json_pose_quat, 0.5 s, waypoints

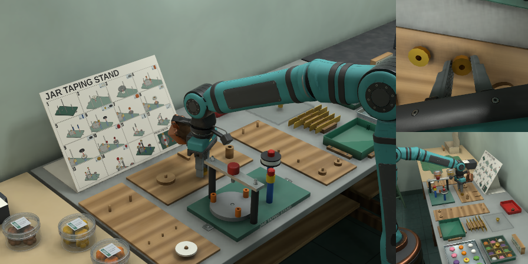R 711 -18 17, 0 0 -100, -21 98 0, 28. Base. Camera -201 1247 997, 52 -71 -48, -81 -59 0
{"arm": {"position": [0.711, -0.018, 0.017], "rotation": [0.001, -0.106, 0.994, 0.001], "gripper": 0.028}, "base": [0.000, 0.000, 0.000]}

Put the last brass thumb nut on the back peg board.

{"arm": {"position": [0.711, -0.018, 0.009], "rotation": [0.001, -0.107, 0.994, 0.001], "gripper": 0.000}}
